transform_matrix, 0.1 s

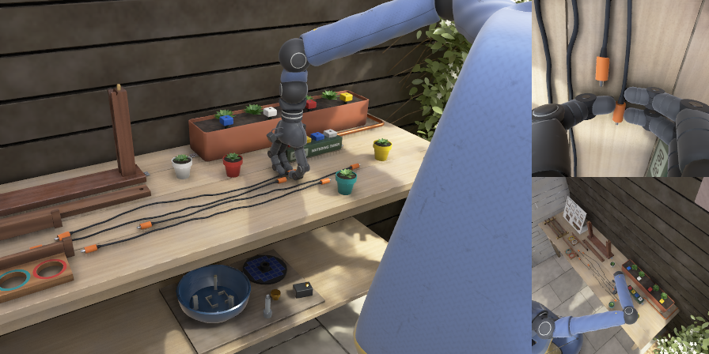R 732 -392 2, 1 1 -100, 98 -21 0, 10, tips 0 -18 158, 15 14 160, -15 15 160. Base. Camera -83 630 687, 59 -66 -47, -74 -67 2
matrix: 0.212 0.977 0.006 0.732 0.977 -0.212 0.007 -0.392 0.008 0.004 -1.000 0.002; gripper: 0.010; thumb: 0.000 -0.018 0.158; index: 0.015 0.014 0.160; middle: -0.015 0.015 0.160
base: 0.000 0.000 0.000

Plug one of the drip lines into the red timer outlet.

matrix: 0.212 0.977 0.004 0.731 0.977 -0.212 0.006 -0.393 0.006 0.002 -1.000 0.000; thumb: 0.000 -0.020 0.158; index: 0.015 0.009 0.160; middle: -0.015 0.016 0.160
